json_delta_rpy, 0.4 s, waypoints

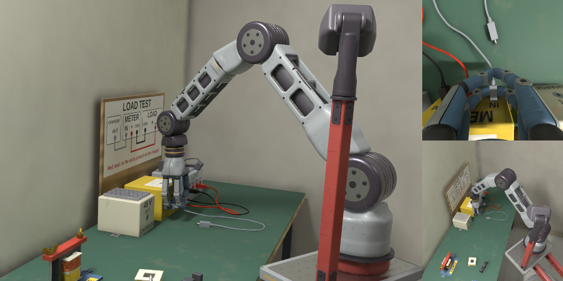R 846 145 54, -8 -5 -100, -54 84 1, 0, tips 18 -3 146, 18 5 147, -18 13 146, -18 -10 146. Base. Camera -387 990 492, 78 -61 -16, -61 -79 6

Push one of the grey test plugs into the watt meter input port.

{"arm": {"position": {"x": 0.3, "y": 1.1, "z": 0.1}, "rotation": {"roll": 0.1, "pitch": 0.0, "yaw": 0.1}, "grip": 0.21, "thumb": {"thumb_x": -0.1, "thumb_y": -19.1, "thumb_z": 0.0}, "index": {"index_x": 0.0, "index_y": 18.1, "index_z": -0.9}, "middle": {"middle_x": 0.0, "middle_y": 10.1, "middle_z": 1.4}, "ring": {"ring_x": 0.0, "ring_y": -12.5, "ring_z": 0.5}}, "base": {"forward": -0.3, "left": -0.2, "turn_left": 0.0}}
